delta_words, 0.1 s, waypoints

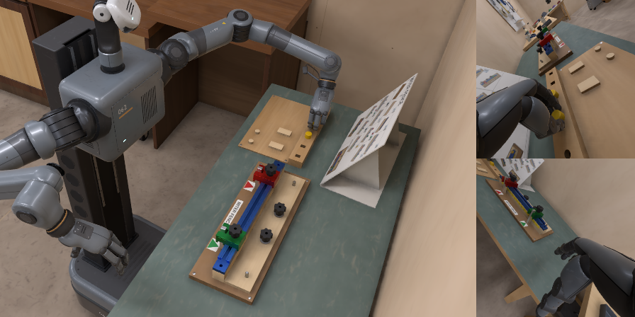R -272 997 664, 0 100 0, 100 0 -9, 96, tips 17 -13 122, 29 106 123, 6 107 125, -18 107 121. L 343 1149 1368, 1 100 0, 26 0 97, 16, tips 17 -30 123, 25 -63 124, 6 -62 125, -13 -40 65. Camera 1179, 4 70 71, 100 -6 0

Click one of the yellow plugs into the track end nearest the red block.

R right 0t500500500i500500500m500500500r500500500 L left 7 up 55 near 11 ccw 8 close 15t501486496i500505498m500507497r500500496
